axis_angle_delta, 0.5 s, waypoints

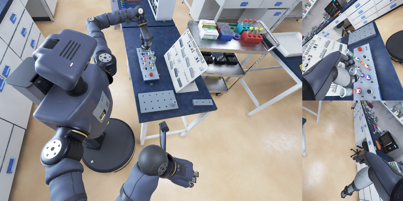R 484 -201 1110, 0 0 -100, 100 0 0, 96, tips 15 -12 123, 21 106 124, 4 106 125, -13 107 122, -28 104 102. L 211 592 985, 0 0 -100, -69 72 0, 18, tips 15 -31 124, 24 -64 125, 7 -64 125, -10 -42 56, -22 -42 51. Base. Camera 349 -263 1663, -1 51 -86, 98 17 9

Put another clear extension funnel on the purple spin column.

left position: -0.2 0.3 -2.1; rotation: 0.28 -0.89 0.37 0.1; gripper: 0.3; thumb: 0.1 -1.2 -0.3; index: -0.1 0.6 -0.2; middle: 0.0 0.6 -0.2; ring: 0.0 0.0 0.0; little: 0.1 0.1 0.1
base: 0.0 0.0 0.0
